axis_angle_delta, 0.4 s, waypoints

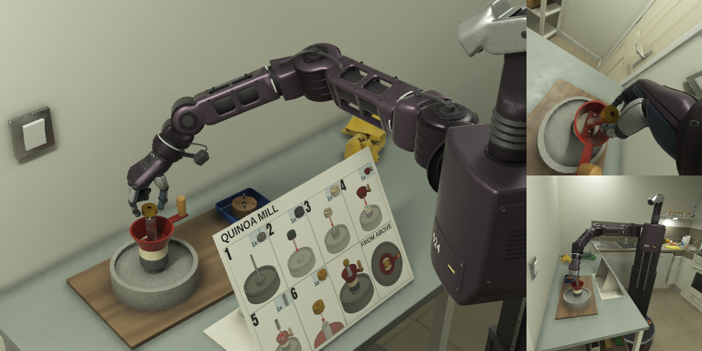R 538 -438 200, -1 -1 -100, 96 27 -1, 21, tips 12 16 105, 13 63 105, 6 37 62, -8 34 55, -18 33 50. Base. Camera 577 884 1175, -16 -81 -57, -98 19 1

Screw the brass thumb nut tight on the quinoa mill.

position: 0.0 0.1 -0.1; rotation: 0.01 0.01 1.00 22.3; gripper: 0.2; thumb: 0.1 1.4 -0.3; index: 0.2 -1.3 -0.3; middle: 0.0 0.0 -0.2; ring: 0.0 0.0 -0.2; little: 0.0 0.0 -0.2
base: 0.0 0.0 0.0
